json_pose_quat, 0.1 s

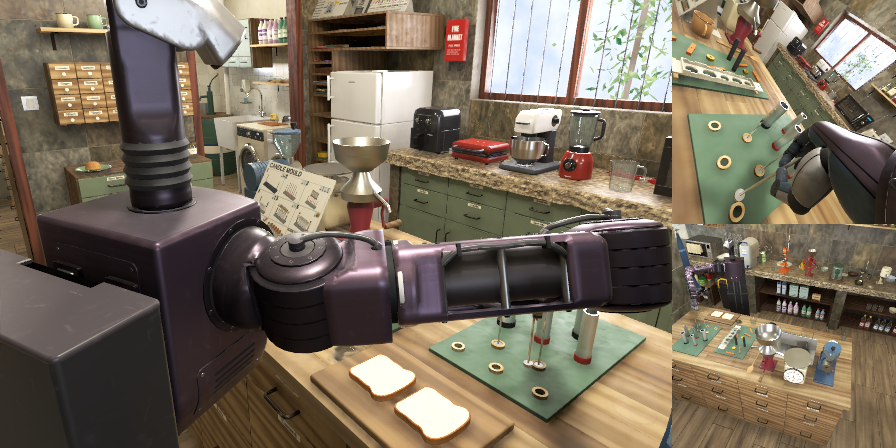R 579 -348 1087, 9 1 -100, 98 15 9, 0, tips 15 31 90, 16 44 91, 6 37 56, -8 35 50, -18 34 45. Base. Camera -278 -389 1537, 83 45 -33, 47 -88 -1
{"arm": {"position": [0.579, -0.348, 1.087], "rotation": [0.030, 0.650, 0.758, 0.033], "gripper": 0.000, "thumb": [0.015, 0.031, 0.090], "index": [0.016, 0.044, 0.091], "middle": [0.006, 0.037, 0.056], "ring": [-0.008, 0.035, 0.050], "little": [-0.018, 0.034, 0.045]}, "base": [0.000, 0.000, 0.000]}

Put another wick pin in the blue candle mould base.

{"arm": {"position": [0.570, -0.291, 1.115], "rotation": [0.029, 0.650, 0.759, 0.032], "thumb": [0.015, 0.034, 0.089], "index": [0.017, 0.041, 0.090]}}
